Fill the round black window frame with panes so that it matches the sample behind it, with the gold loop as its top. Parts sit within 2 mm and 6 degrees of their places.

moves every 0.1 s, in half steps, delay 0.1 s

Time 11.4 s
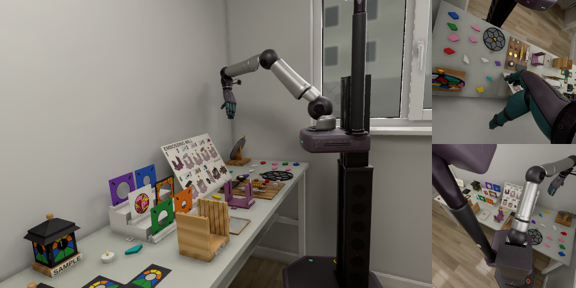C510 R515527677463587534547549426096t515488623i521606624m504606625r487607622l472604602e569459607

hold
B501503500
B504513500
B509527500
B513541500
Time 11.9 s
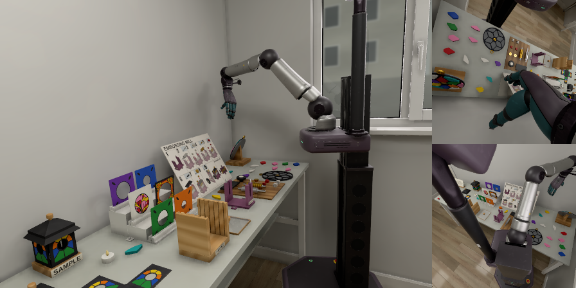C510 R515527676463587534547549426096t515488623i521606624m504606625r487607622l472604602e568459606

B517551500
B519558500
B520560500
B520558501
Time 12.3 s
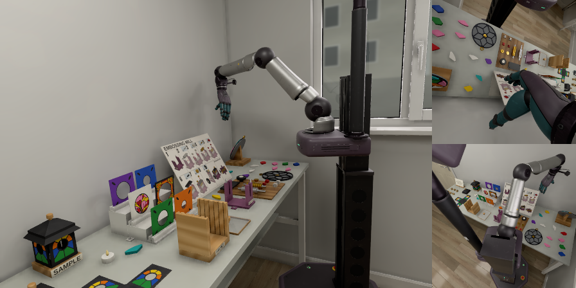C510 R504526657463587534547549426096t515488623i521606624m504606625r487607622l472604602e558459587

B518552501
B514543500
B510531500
B506517500
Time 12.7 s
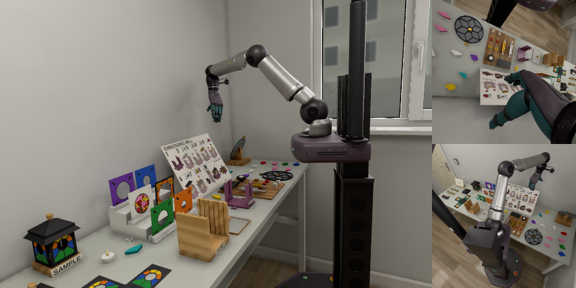C510 R493527636463587534547549426096t515488623i521606624m504606625r487607622l472604602e547459567

hold
hold
hold
hold
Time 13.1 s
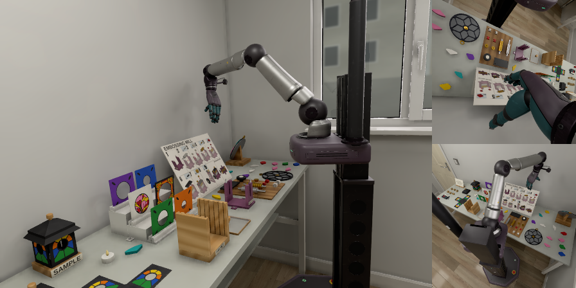C510 R491527633463587534547549426096t515488623i521606624m504606625r487607622l472604602e545459563

hold
hold
hold
hold
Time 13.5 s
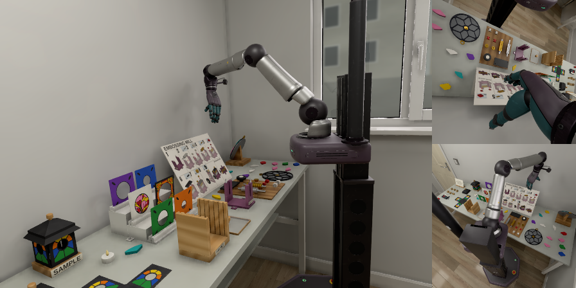C510 R491527633463587534547549426096t515488623i521606624m504606625r487607622l472604602e545459563

hold
Ri499500500m500493500r500499500
Ri497500500m500467494r500480501l501492504
Ri495500500m501445473r501448487l503463506
Ri495500500m502450457r502438457l507439486
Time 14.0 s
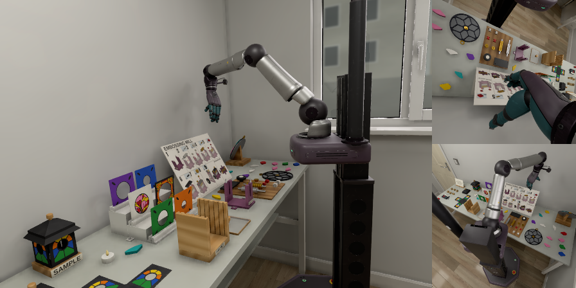C510 R491527633463587534547549426091t515488623i519606624m504583622r488593623l473599605e545459563

Rm502473461r502459447l506448460
Rl504474456
Rm500497492r501499488l500497475
Rm500500495r500500498l501500492
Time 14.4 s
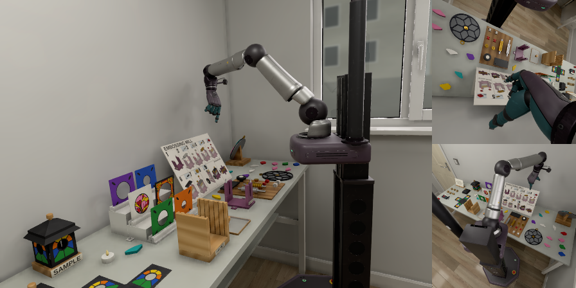C510 R491527633463587534547549426072t515488623i515605624m506544579r490540570l479538567e545459563

Rr500500498l501500498
Rl500500498
Rr500500498l500500498
Rr500500498l500500498
Rl500500498
hold
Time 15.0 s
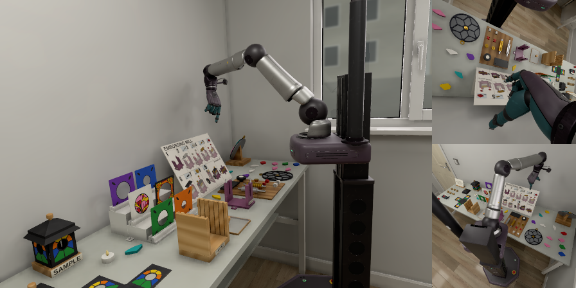C510 R491527633463587534547549426072t515488623i515605624m506544575r490540566l479539561e545459563

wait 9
R517514497499512498500t500510501i500484501
R529528494496524498500t500512501i500483498
R541542491495538496500t500513501i500486495
R546546491492544495500t500510496i501487483
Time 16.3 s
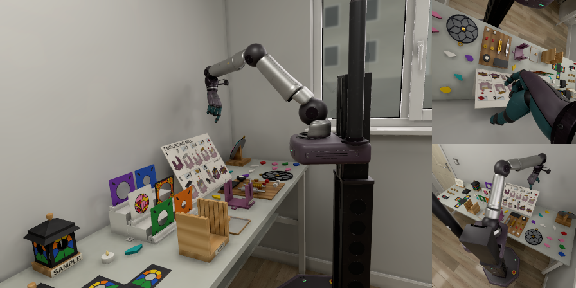C510 R493529633466587535542548423053t515498624i515589623m506544575r490540566l478539560e545459563

R547548492492548495500t500511490i501488486
R547550492492550495500t500512483i501490490
R547550492492552495500t501510486i501497497
R547550492491552496500t500507494i500499499
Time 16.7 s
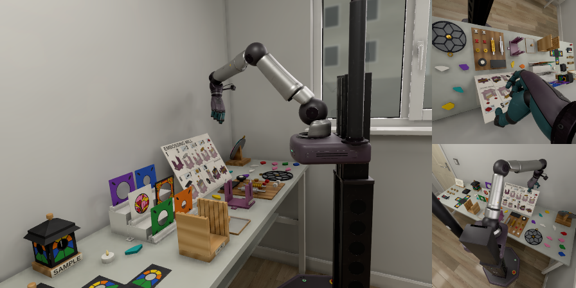C510 R500537632478589539523544413031t516513612i516575608m506544575r490540566l478539560e545458562

R548550494491552496500t500504502i501493499m500500498r500501499l501500498
R546550495492552498500t500501499i500498500m500500499r500501500l501500499
R546552498494552501500t500501497
R547552500496552505500t500500497m500500501
